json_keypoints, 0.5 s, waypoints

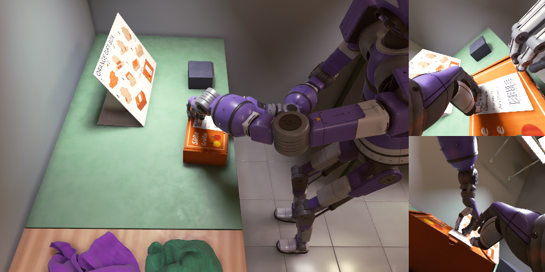R 476 -36 916, 84 -1 -55, 55 -1 84, 16, tips 15 31 124, 21 62 126, 4 62 125, -13 62 121. L 603 -19 894, 11 1 -99, -31 95 -2, 25, tips 15 -28 124, 21 -69 125, 4 -68 126, -13 -67 122. Base. Camera 565 798 1773, 0 -64 -77, -100 -8 6
{"right": {"points": [375.3, -35.3, 981.0, 466.0, -36.1, 900.4, 485.7, -36.3, 930.7], "thumb": [14.8, 31.2, 124.4], "index": [21.4, 62.3, 125.6], "middle": [3.7, 62.4, 125.1], "ring": [-12.6, 62.3, 121.4]}, "left": {"points": [590.6, -20.5, 1013.5, 596.6, 2.4, 893.8, 610.4, -40.6, 894.7], "thumb": [15.5, -28.0, 123.8], "index": [21.3, -68.6, 125.2], "middle": [4.3, -67.6, 125.6], "ring": [-12.5, -67.5, 121.8]}, "base": [0.0, 0.0, 0.000]}

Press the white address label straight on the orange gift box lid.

{"right": {"points": [365.9, -151.7, 1004.2, 447.5, -136.9, 915.6, 469.7, -134.0, 943.8], "thumb": [15.0, 31.2, 124.4], "index": [21.4, 62.7, 125.8], "middle": [3.7, 62.0, 125.1], "ring": [-12.6, 62.2, 121.5]}, "left": {"points": [580.8, -20.8, 1023.9, 584.8, 8.3, 904.4, 601.4, -43.3, 904.7], "thumb": [15.4, -23.4, 124.6], "index": [21.3, -73.9, 125.9], "middle": [4.3, -69.6, 125.6], "ring": [-12.5, -69.5, 121.8]}, "base": [-0.2, 0.0, 0.000]}
